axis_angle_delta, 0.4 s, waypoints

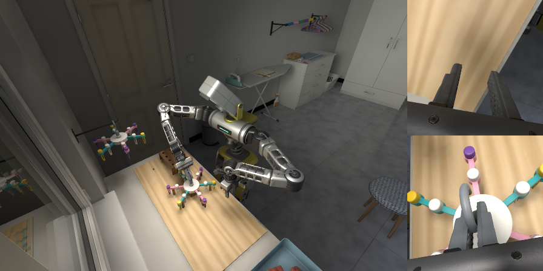R 381 -36 160, 8 68 -72, 99 -11 0, 7. L 308 229 182, 1 0 -100, -100 -6 -1, 36. Base. Camera 855 688 1113, -52 -62 -59, -74 67 -6

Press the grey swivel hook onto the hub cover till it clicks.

right position: 0.0 0.1 -0.4; rotation: -0.87 0.48 -0.14 1.2; gripper: 0.0
left position: 0.2 0.0 0.0; rotation: -0.23 0.97 -0.02 0.2
base: 0.0 0.0 0.0
